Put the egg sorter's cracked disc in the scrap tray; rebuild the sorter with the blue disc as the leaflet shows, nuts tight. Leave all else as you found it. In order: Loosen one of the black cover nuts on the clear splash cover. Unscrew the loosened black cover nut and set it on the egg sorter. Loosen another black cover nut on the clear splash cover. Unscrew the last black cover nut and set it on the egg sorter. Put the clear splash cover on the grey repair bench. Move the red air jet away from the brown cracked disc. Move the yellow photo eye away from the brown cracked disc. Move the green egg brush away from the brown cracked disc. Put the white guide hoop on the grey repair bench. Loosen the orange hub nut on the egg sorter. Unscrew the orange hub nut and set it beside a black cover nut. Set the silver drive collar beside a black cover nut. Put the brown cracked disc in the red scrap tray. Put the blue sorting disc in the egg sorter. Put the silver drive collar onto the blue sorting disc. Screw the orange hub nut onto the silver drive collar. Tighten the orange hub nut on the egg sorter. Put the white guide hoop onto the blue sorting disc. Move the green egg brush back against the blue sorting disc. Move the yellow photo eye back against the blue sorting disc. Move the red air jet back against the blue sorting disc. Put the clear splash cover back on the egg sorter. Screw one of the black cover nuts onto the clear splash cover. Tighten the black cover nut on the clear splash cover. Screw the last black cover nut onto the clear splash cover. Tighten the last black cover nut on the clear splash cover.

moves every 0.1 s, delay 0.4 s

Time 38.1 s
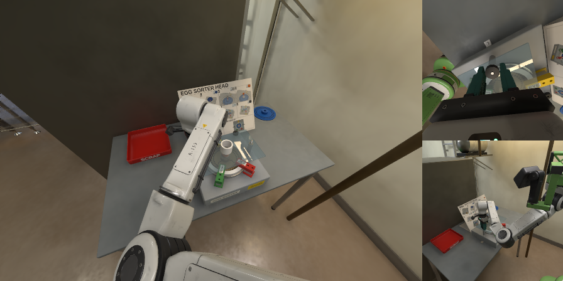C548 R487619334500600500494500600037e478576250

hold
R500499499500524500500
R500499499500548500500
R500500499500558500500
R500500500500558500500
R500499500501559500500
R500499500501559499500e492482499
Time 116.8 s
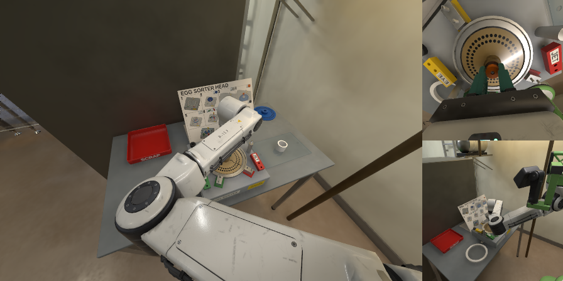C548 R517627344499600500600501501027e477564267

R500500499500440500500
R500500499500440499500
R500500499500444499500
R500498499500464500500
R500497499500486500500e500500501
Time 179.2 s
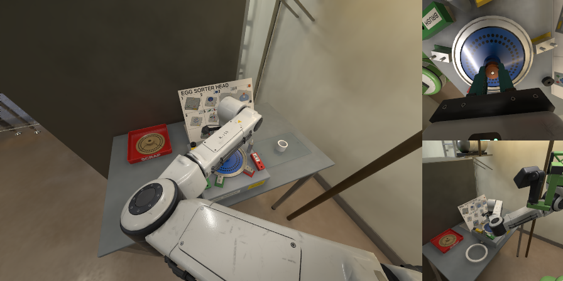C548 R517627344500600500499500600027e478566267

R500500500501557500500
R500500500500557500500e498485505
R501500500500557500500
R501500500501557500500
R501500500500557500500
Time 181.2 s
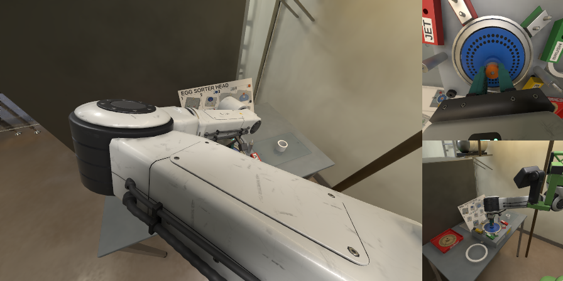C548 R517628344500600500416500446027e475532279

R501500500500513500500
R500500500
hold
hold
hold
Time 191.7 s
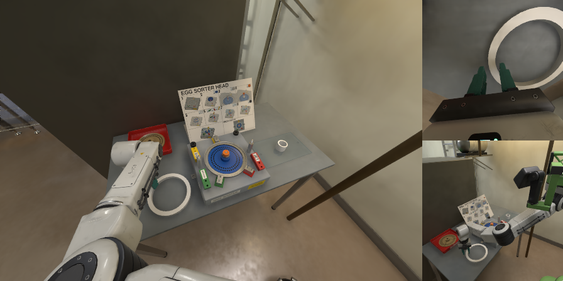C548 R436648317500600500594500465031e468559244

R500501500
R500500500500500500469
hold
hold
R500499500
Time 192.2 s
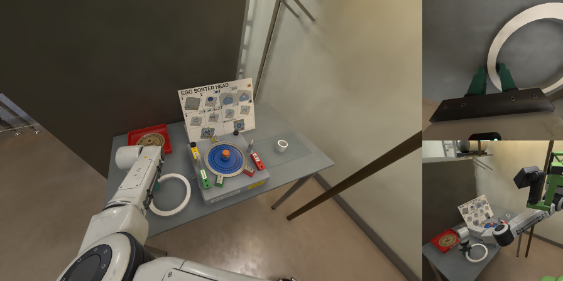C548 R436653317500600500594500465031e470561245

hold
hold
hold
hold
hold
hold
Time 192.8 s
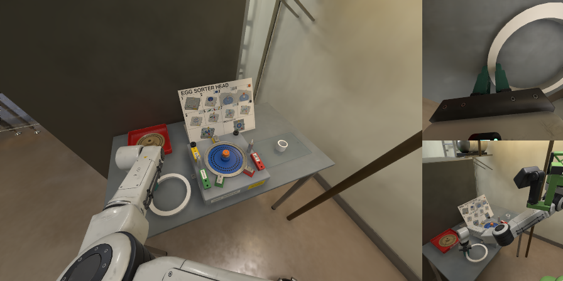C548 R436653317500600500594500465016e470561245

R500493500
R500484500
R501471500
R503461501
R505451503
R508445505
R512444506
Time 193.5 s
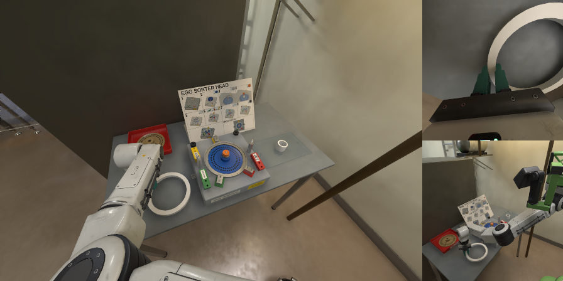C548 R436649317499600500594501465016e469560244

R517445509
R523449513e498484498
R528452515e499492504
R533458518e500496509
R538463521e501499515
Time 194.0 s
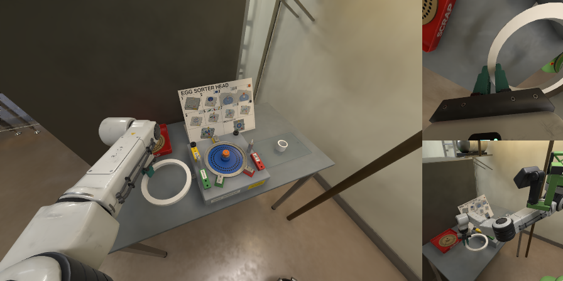C548 R440623320499600500594501465016e465546239

R543471524e502500519
R546479526e503498524
R548489527
R549499528e505495529
R549510527e507500531
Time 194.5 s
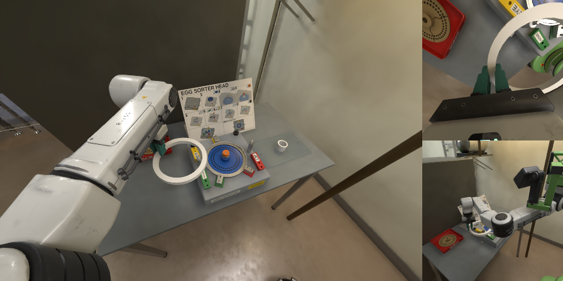C548 R457600329499600500594501465016e464540242

R546518525
R542529523
R536537520
R528544515
R519545510
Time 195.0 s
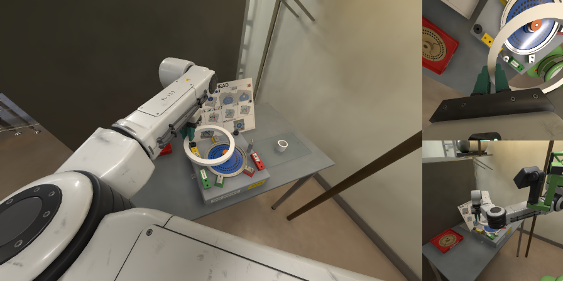C548 R482599343499600500594501465016e467539256

R511538505
R505528502
R501519500
R500512500
R500505500
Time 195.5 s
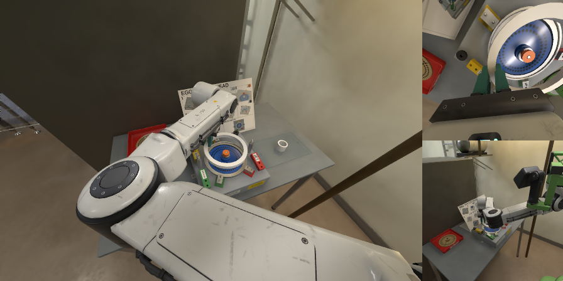C548 R497620351500600500594500465016e473550269

hold
hold
R501504500
R501508500
R500511500
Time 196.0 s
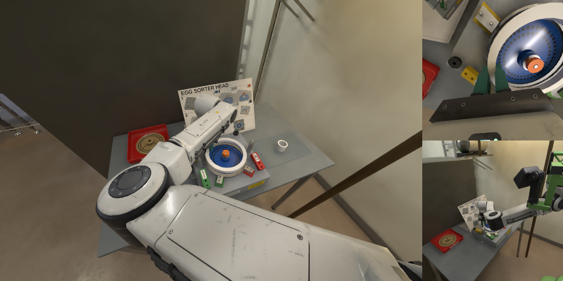C548 R498628351500600500594501465016e475555269

R500510500500500499500
R500509499
R500507499
hold
hold
R501501500500500500515
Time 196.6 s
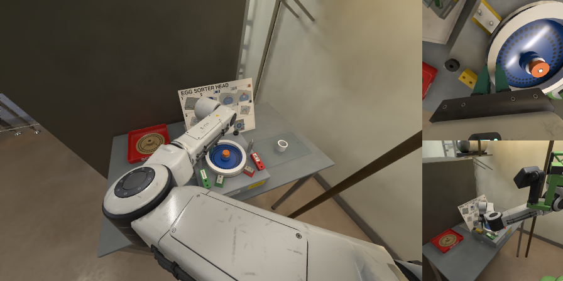C548 R498632352500600500594500465016e476558270

hold
hold
hold
hold
hold
hold
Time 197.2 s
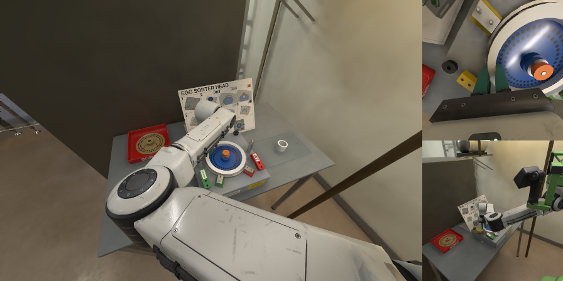C548 R498634351500600500594500465016e476558270

hold
R500489500
R500477499500500500511
R499463494501497500500
R499456487502493499500e488484483
R498457475503486499500e485488469
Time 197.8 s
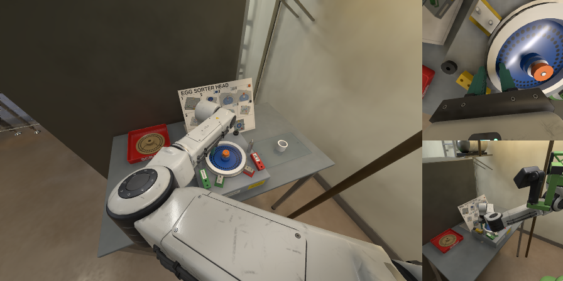C548 R498634351500600500594500465031e476559270

R498464465504480499500e485494458
R497476456506476499500
R496489451507473499500
R496506450507472500500
R496518454506474501500
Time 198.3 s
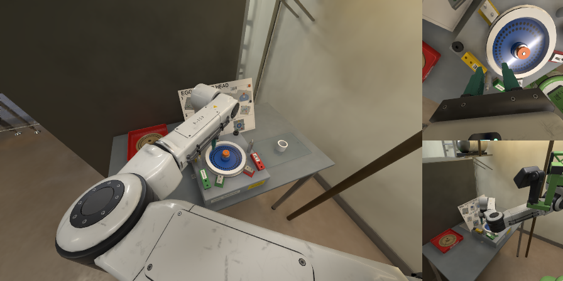C548 R497615344500600504598500479042e471552262

R498526466504481500500
R499529478503488500500
R500526489501494501500
R500519495
R500512498500499500500
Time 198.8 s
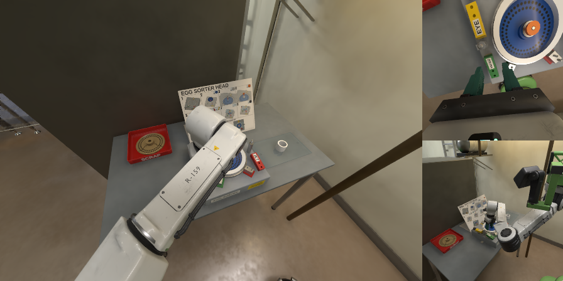C548 R495615320496599516597500525042e468558232

R500507499
R500503500
hold
R500500500
hold
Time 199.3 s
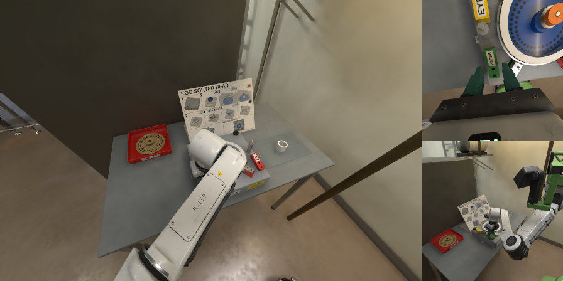C548 R495626315494598517594500533042e471567224

R500501500
R500506500
R500513500
R500517500
R500517500
R501514500
R501509500
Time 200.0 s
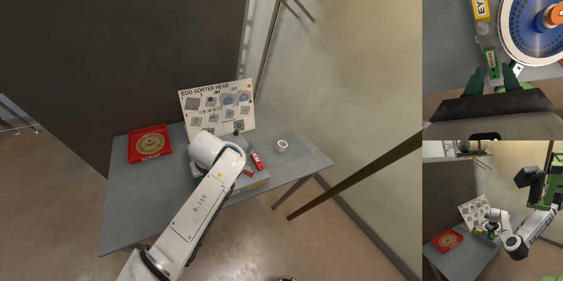C548 R495627315494598517594500533042e472568224

R500504500
hold
R500500500
R500500500500500500460
R500500500500500500460
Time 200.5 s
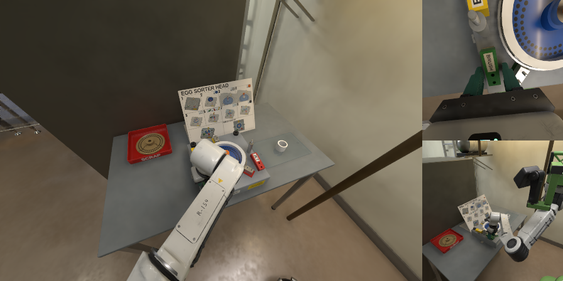C548 R495635316494598517594500533042e473571224

R500499500500500500460
hold
R500500499500500500464
hold
R501500500
hold
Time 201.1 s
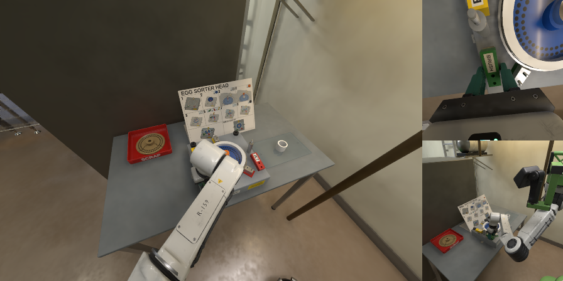C548 R495635316494598517594500533031e473571224

hold
R500500500
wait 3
R500494500
R501487500500502500500
R507477501498507500500
R514470503495515499500
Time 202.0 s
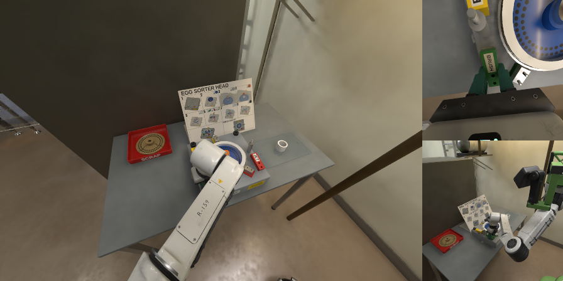C548 R495635315494598517594500533027e473571224

R526472507491528499500e486472532
R534480508489538499500e489472544
R531493507490534500500
R521502505493524500500
R511508503496512500500
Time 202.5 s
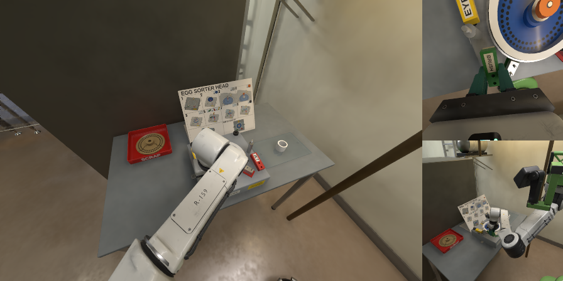C548 R499625316497599513598500518027e470565227

R504508501499504500500
R500505500500501500500
hold
hold
hold
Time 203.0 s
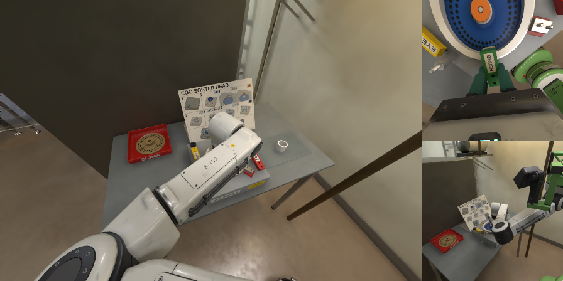C548 R510624319500600500596500473027e468556244

R500504500
R500507500
R500508500
R501506500
hold
R500501500
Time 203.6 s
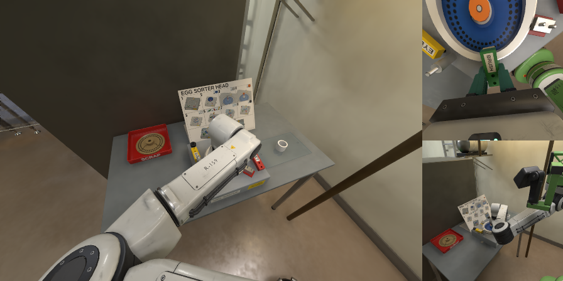C548 R510626319500600500596500473027e468557245

hold
hold
R500502500
R500505500
R501505500
R501504500500500500515
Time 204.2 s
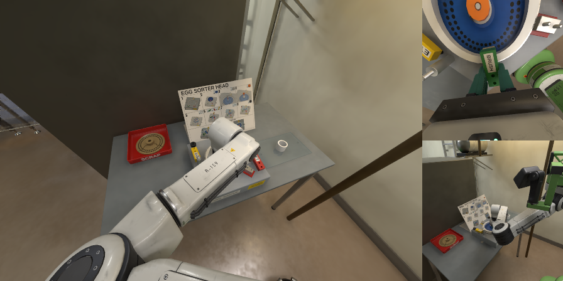C548 R510628319500600500596500473027e469559244

R500502500
hold
hold
hold
hold
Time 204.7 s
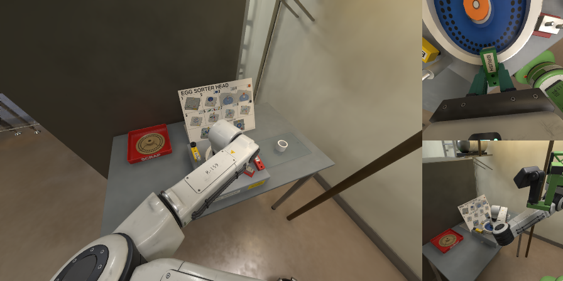C548 R510630319500600500596500473027e469560245

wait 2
R500486500
R499471501500499500500
R494461506499496501500
R487460513498492501500
R478466523496486500500
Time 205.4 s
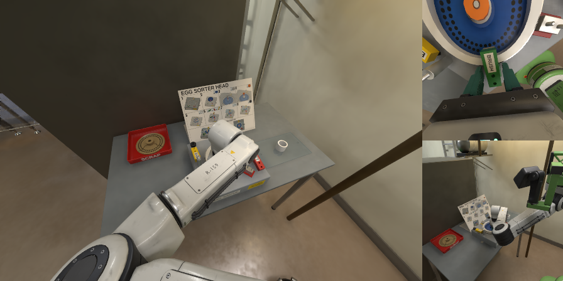C548 R510630319500600500596500473042e469560244

R470476531494482500500
R466489537493479500500e506492533
R465499538493478500500
R466511536494479500500
R469519534495480500500
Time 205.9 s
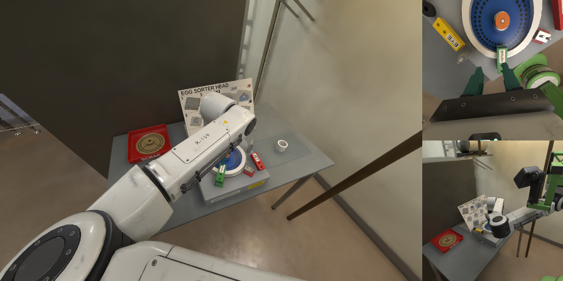C548 R503612326500600496599500488042e467549249

R476525527496484499500
R483527518497489499500
R490524510499494500500
R495518505500498501500
R499512501
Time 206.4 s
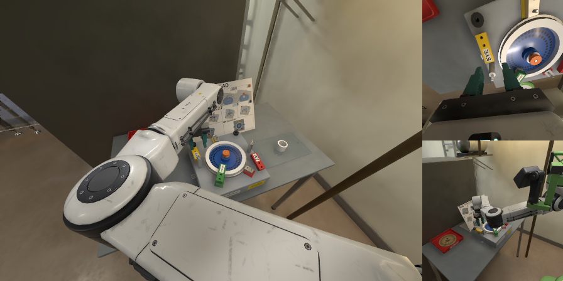C548 R486616345504599485597500526042e472548267

R500508500
R500504500
hold
hold
R500507499
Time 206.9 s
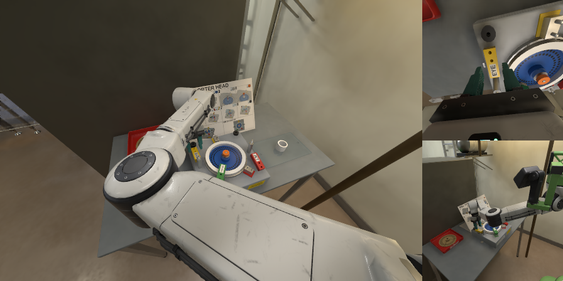C548 R483625349506598483594500533042e476552274

R500513499
R501517500
R501517500
R500514500
R500510500
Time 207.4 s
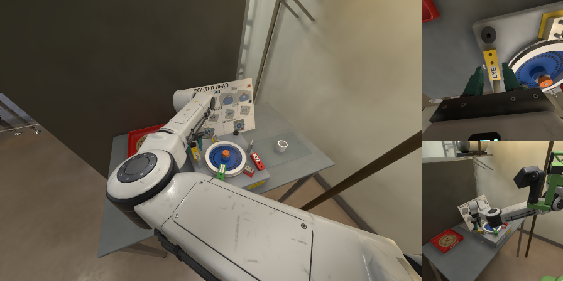C548 R482628349506598483594500533042e477554274

hold
hold
hold
R500500500500499500460
R500500500500499500460
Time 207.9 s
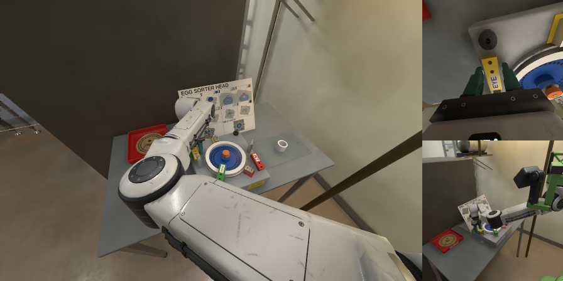C548 R483635349506598483594500533042e479557275

R500500500500500500460
R500499500500501500460
hold
R500499499500500500500
hold
hold
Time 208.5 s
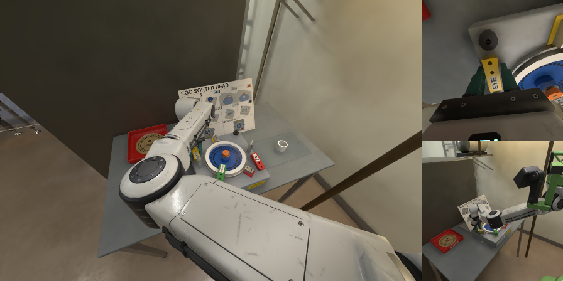C548 R483635349506598483594500533031e479558275

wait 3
R500496500
R500490500
R500481500
R500472500
R501463500
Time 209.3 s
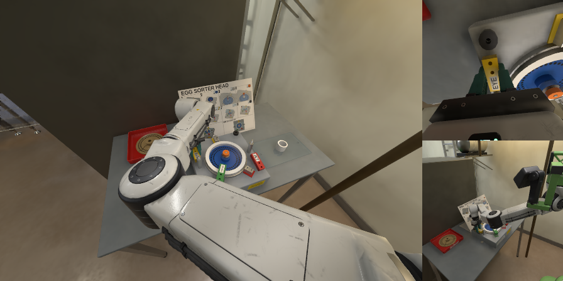C548 R483635349506598483594500533027e479558275

R502458501e494482498
R508465506501500500500
R517477513503500501500
R530493523505500502500
R539505530507499503500
